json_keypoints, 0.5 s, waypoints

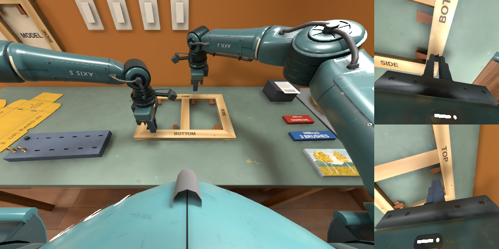R 629 -38 907, 24 0 -97, 97 0 24, 0. L 423 128 861, 0 -1 -100, -100 2 0, 12. Base. Head 0 47. Camera 109 0 1216, 68 0 -73, 0 -100 0
{"right": {"points": [600.4, -37.7, 1023.0, 619.4, -38.2, 904.1, 638.8, -38.2, 908.9]}, "left": {"points": [423.3, 128.8, 980.5, 406.8, 128.0, 860.6, 439.0, 127.5, 860.5]}, "base": [0.0, 0.0, 0.000], "head": [0.000, 0.822]}

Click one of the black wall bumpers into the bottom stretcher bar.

{"left": {"points": [419.1, 129.5, 958.0, 407.7, 130.7, 838.1, 427.7, 130.4, 837.9]}, "base": [0.1, 0.0, 0.000]}
